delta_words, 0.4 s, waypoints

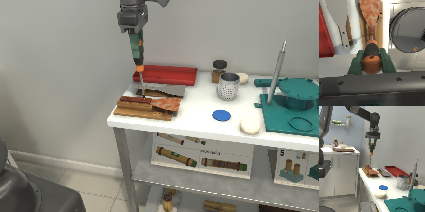R -77 274 674, 0 100 0, -21 0 -98, 31. Base. Camera 492, -3 58 82, 100 5 0

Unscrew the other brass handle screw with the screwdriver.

R up 1 near 4 ccw 54 close 31 B501500500
